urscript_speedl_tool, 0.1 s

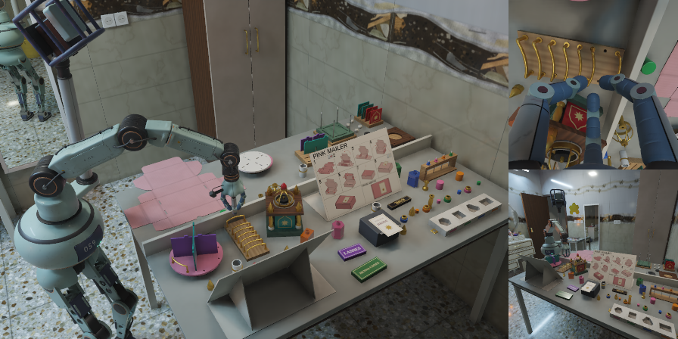R -125 1127 1399, 0 100 1, -11 -1 99, 18, tips 0 -17 147, 15 9 147, -15 8 147. Base. Camera 1271, -2 56 83, 100 4 0

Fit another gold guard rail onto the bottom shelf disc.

speedl(in_tool([-0.055, 0.030, 0.043, -0.01, 0.02, -0.82]), a=5)
rq_move(224)
set_thumb([0.000, 0.000, 0.000])
set_index([0.000, 0.000, 0.000])
set_middle([0.000, 0.000, 0.000])
set_base([0.000, 0.000, 0.00])
